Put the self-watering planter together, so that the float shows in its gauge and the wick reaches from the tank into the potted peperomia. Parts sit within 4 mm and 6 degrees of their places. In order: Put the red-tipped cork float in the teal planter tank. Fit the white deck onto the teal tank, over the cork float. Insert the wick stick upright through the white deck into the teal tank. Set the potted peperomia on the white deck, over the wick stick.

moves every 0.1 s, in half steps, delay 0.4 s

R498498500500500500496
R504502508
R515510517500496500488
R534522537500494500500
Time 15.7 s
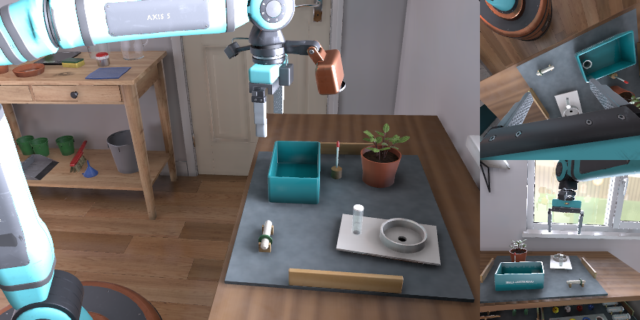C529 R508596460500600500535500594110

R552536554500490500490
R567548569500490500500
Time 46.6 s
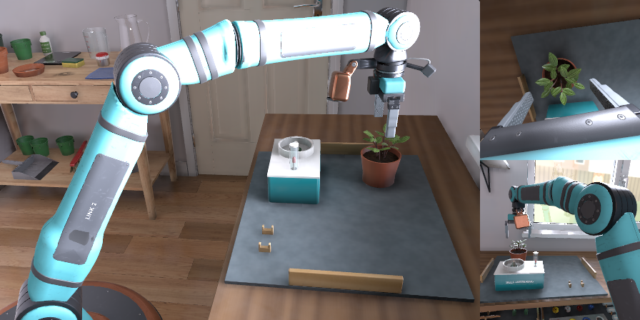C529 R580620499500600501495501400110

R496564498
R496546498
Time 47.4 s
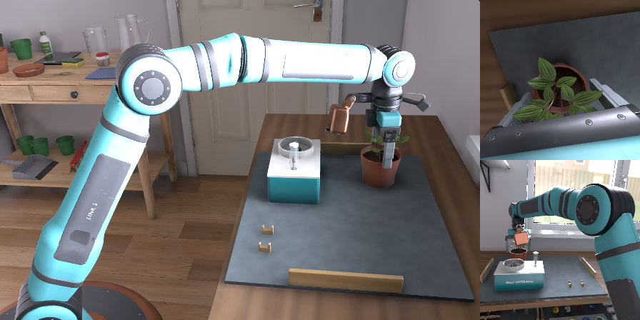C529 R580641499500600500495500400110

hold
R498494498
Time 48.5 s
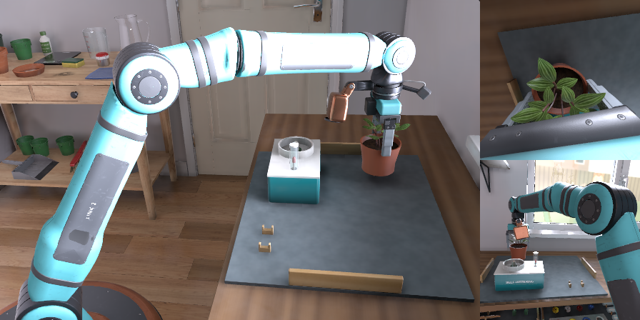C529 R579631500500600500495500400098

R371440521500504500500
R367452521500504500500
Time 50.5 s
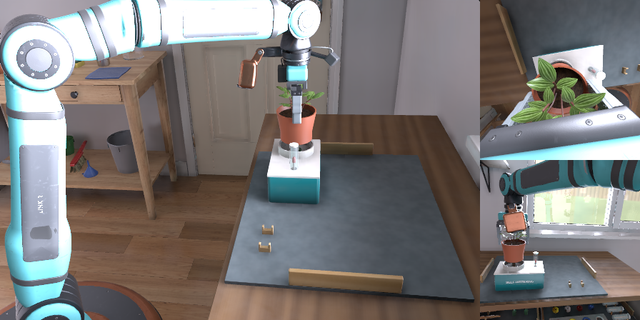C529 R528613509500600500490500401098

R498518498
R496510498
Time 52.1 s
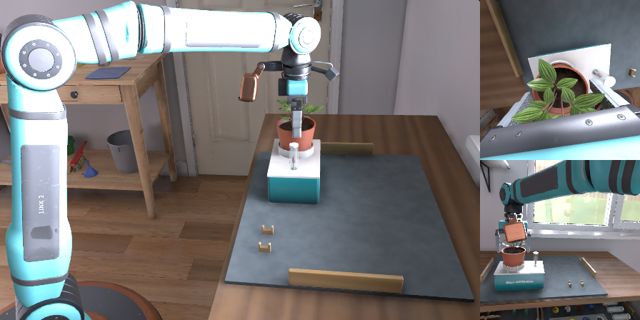C529 R528620509499600500490500400110

R484390493
R469388485
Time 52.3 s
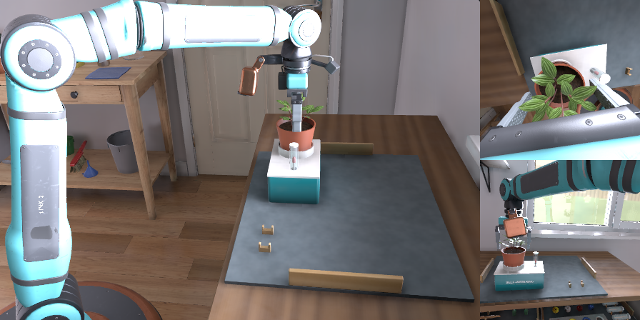C529 R528615509499600500490500400110

R447398476
R433418469
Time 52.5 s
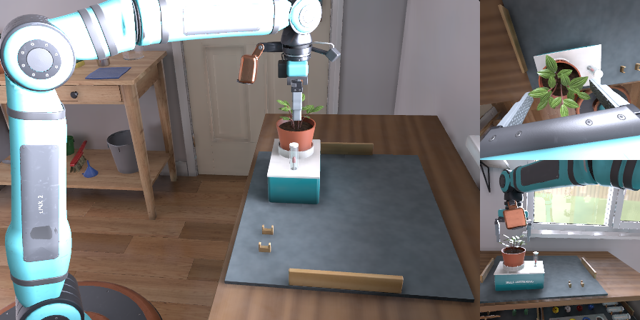C529 R528608509499600500490500400110

R431444469
R441462472
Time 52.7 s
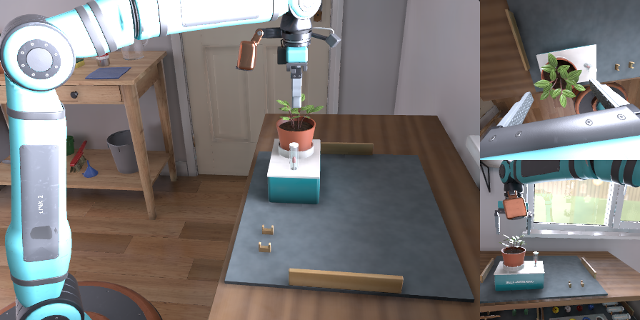C529 R527599508499600500490500400110

R461480482
hold
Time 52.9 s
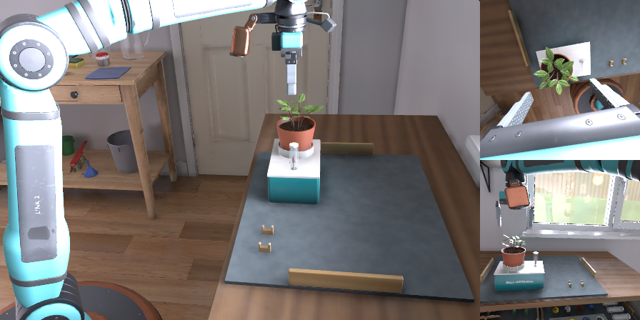C529 R523591506499600500490500400110

R492496496
hold
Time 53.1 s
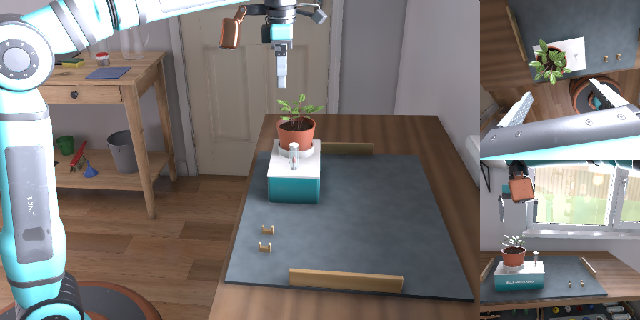C529 R517587504500600500490500400110

hold
hold
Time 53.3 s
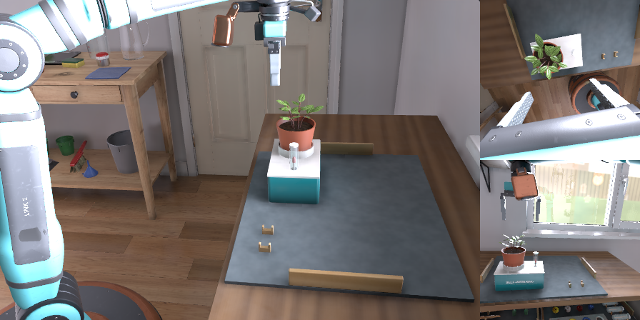C529 R514585502500600500490500400110

hold
hold
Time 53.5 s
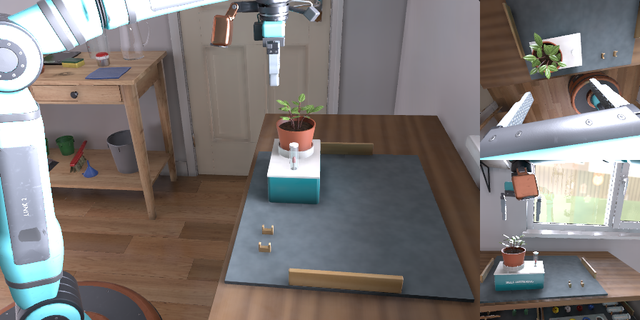C529 R514585502499600500490500400110

hold
hold
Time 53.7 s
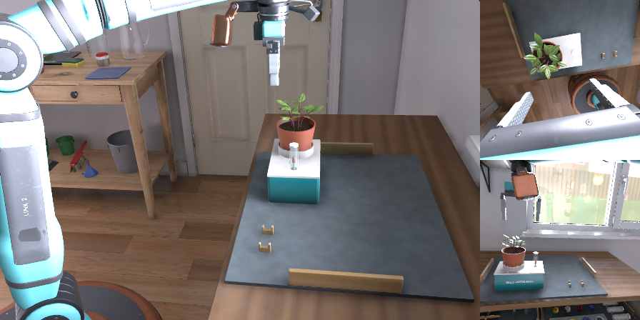C529 R514585502499600500490500400110

hold
hold
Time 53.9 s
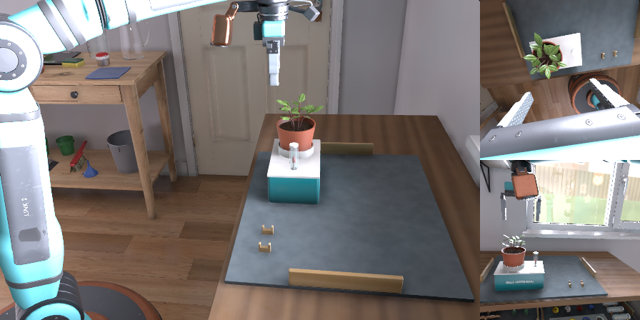C529 R514585502499600500490500400110

hold
hold
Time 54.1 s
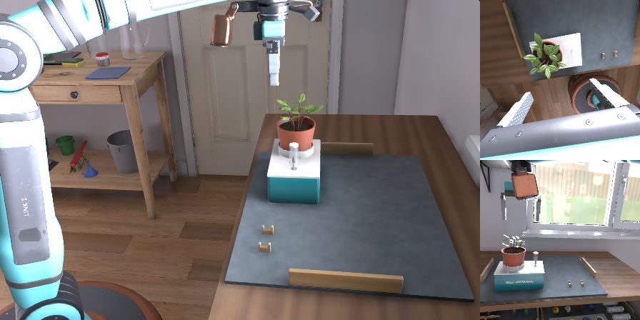C529 R514585502499600500490500400110

done
